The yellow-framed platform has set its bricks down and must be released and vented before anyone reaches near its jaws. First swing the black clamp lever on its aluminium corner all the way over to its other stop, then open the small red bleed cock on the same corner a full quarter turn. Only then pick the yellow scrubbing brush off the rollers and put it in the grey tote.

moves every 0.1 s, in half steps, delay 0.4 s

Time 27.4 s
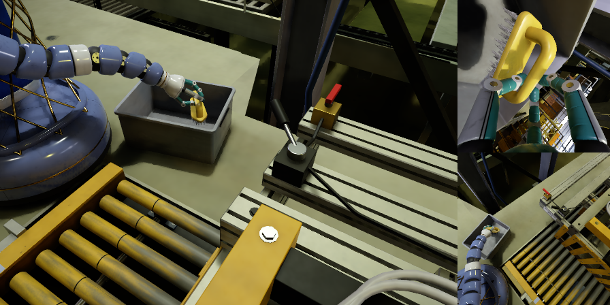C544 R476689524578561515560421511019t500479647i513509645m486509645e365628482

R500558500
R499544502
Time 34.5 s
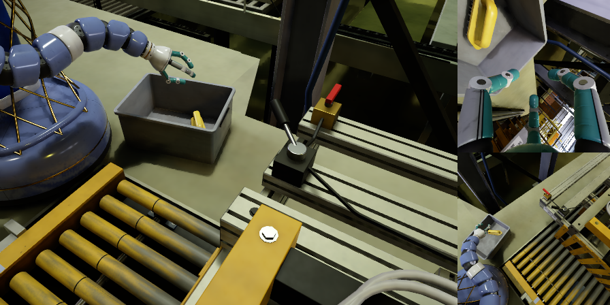C544 R467658522577561515560421512055t500464647i530518647m470518647e375614456

done
